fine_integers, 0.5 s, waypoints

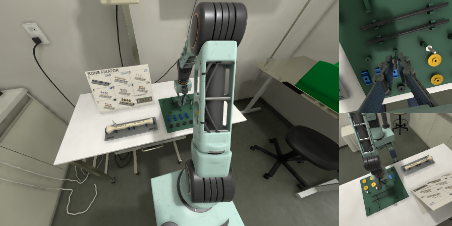R 528 -113 854, 2 -4 -100, 0 -100 4, 12. Base. Camera -5 115 1422, 62 -16 -76, -26 -97 0
52788,-11269,85383,31030,-15,384,1183,0,0,0

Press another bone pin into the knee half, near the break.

51500,-3597,91890,31057,-3,222,1,-10,-33,4
